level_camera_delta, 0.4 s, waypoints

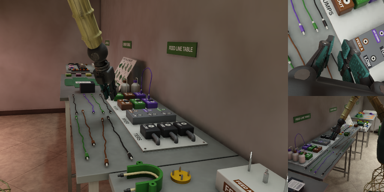R -153 248 1118, 18 88 44, 92 0 -38, 20. Camera 378, 1 22 98, 100 -4 0

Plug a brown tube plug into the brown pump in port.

R517515355480475506500
